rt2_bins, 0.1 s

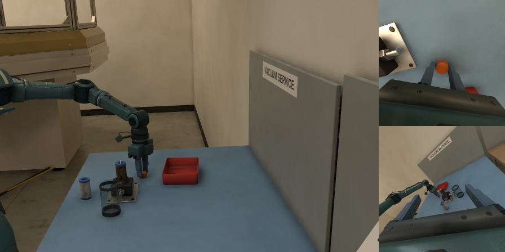R 398 -41 284, 56 83 -8, 74 -54 -40, 110. L 486 490 23, 0 0 -100, -14 99 0, 34. Base. Camera 1398 -575 596, -52 81 -27, 84 54 -3

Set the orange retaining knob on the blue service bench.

0 128 128 128 128 128 128 0 128 128 128 128 128 128 154 128 128 128
